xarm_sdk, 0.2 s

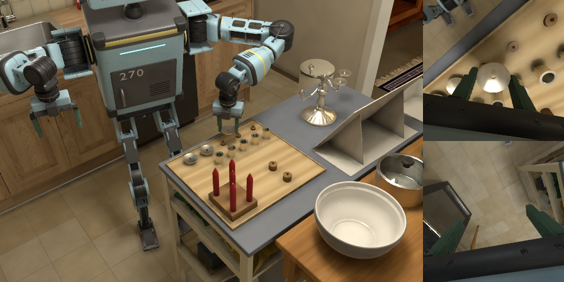R 379 -346 291, 0 0 -100, 0 100 0, 110. L 351 249 79, 0 0 -100, 57 82 0, 55. Base. Camera 1551 -259 1077, -73 26 -63, 37 93 -4
right.set_servo_cartesian([378.7, -346.2, 290.6, 179.8, 0.0, -180.0])
right.set_gripper_position(850)
left.set_servo_cartesian([350.6, 248.5, 78.9, -180.0, 0.3, 145.0])
left.set_gripper_position(422)
base.move(0.0, 0.0, 0.0)

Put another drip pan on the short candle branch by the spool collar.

right.set_servo_cartesian([378.5, -346.0, 290.3, 179.9, 0.0, -180.0])
left.set_servo_cartesian([349.9, 294.3, 107.8, -180.0, 0.0, 145.1])
left.set_gripper_position(345)
